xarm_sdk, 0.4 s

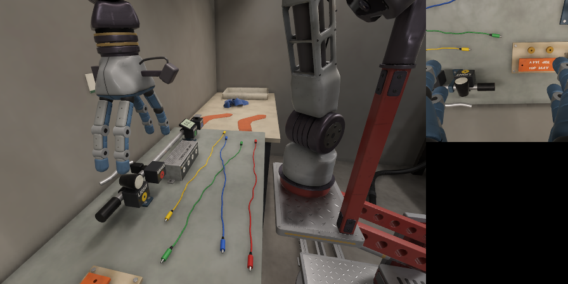R 666 343 311, 0 0 -100, 0 100 0, 126, tips 18 -74 147, 18 74 147, -18 74 147, -18 -74 147. Base. Camera 451 644 469, 22 -88 -42, -97 -22 -3
arm.set_servo_cartesian([665.8, 343.3, 311.4, -179.9, 0.0, -180.0])
arm.set_gripper_position(850)
arm.move_thumb(18.4, -73.8, 146.7)
arm.move_index(18.4, 73.6, 146.7)
arm.move_middle(-18.4, 73.6, 146.7)
arm.move_ring(-18.4, -73.6, 146.7)
base.move(0.0, 0.0, 0.0)

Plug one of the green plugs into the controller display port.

arm.set_servo_cartesian([665.2, 342.9, 312.0, -180.0, 0.0, -180.0])
base.move(-0.9, 15.0, 0.0)
